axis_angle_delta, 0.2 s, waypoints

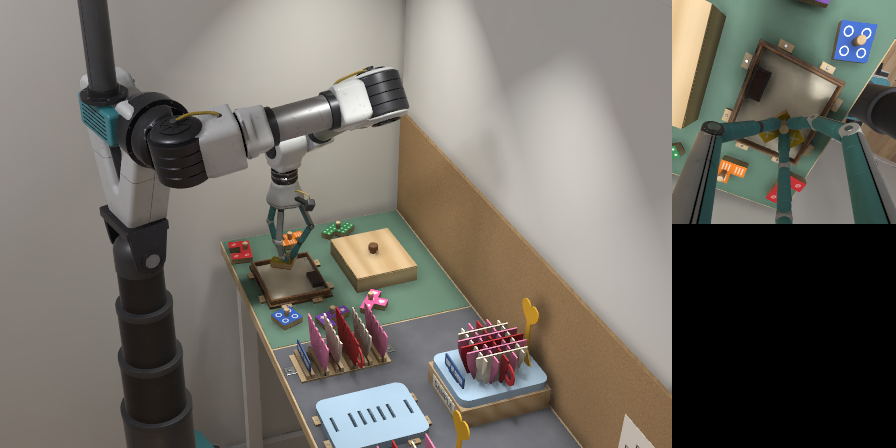R 366 -10 78, 0 0 -100, -93 36 0, 8, tips 0 -10 198, 9 5 199, -9 5 199. Base. Camera -688 -1647 1375, 50 69 -53, 81 -59 0

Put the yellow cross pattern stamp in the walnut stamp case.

position: 0.5 -3.1 0.2; rotation: 0.00 0.00 -1.00 24.0; gripper: 0.0; thumb: 0.0 0.9 -0.3; index: -1.2 -0.8 -0.5; middle: 1.2 -0.8 -0.5
base: 0.0 0.0 0.0
